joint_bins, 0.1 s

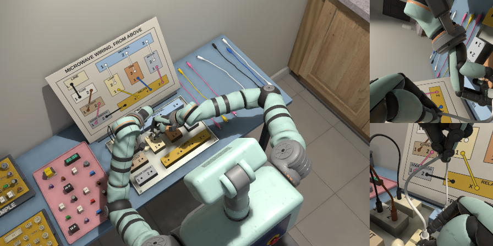R joints 65 47 -62 109 60 -53 102, 509 11 70, -10 63 -77, 99 14 -1, 1, tips 12 28 104, 13 47 106, 6 37 53. L joints 57 17 -18 106 76 -105 1, 546 15 176, 50 0 -87, -20 97 -12, 0, tips 8 -37 105, 14 -40 105, 5 -39 53. Torso joints 234. Base. Camera -101 201 1289, 42 -23 -88, -58 -81 -6

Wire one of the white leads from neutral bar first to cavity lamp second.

128 128 128 128 128 128 128 0 128 128 128 128 128 128 128 128 128 128 128 128 128 128 128 128 0 128 128 128 128 128 128 128 128 128 128 128 128 128
